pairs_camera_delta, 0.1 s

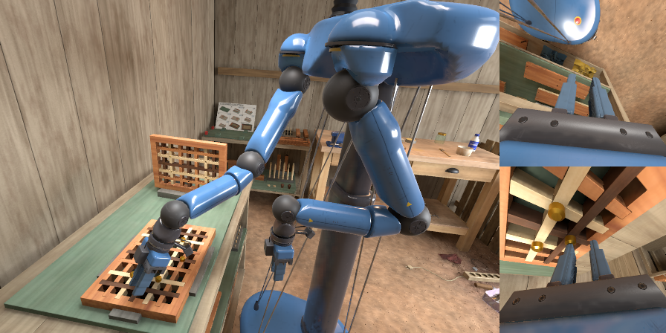R -305 325 669, -47 88 4, 59 35 -73, 25. L 83 319 743, -6 92 38, 11 39 -91, 24. Base. Camera 1472, 6 -92 -38

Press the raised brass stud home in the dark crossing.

R: position x=+0 y=+17 z=+8 rotation rx=+0.2 ry=+0.3 rz=-0.9 grip=-1 | L: position x=-3 y=+1 z=-1 rotation rx=+0.1 ry=+0.1 rz=-0.1 | base forward=+0 left=+0 turn_left=+0.0
